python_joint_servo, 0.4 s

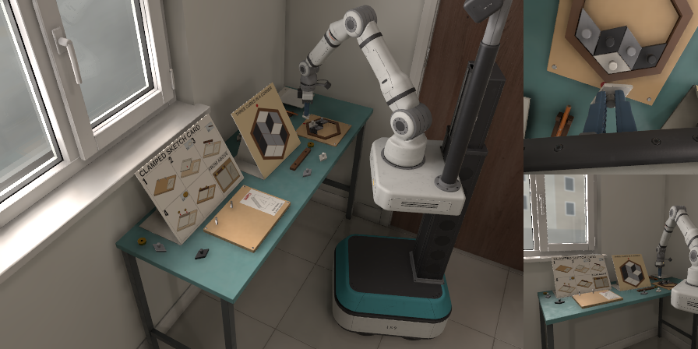R joints 45 41 103 0 37 -48, 441 -384 79, 0 0 -100, -5 100 0, 10. Torso joints 481. Base. Camera 413 1506 1231, 10 -77 -63, -99 -12 -1
arm.servo_j([0.792, 0.716, 1.790, 0.007, 0.637, -0.846])
arm.gripper.move(0.010)
torso.move(0.481)
base.move(0.000, 0.000, 0.000)

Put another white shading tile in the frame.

arm.servo_j([0.892, 0.654, 1.945, 0.006, 0.546, -0.321])
arm.gripper.move(0.000)
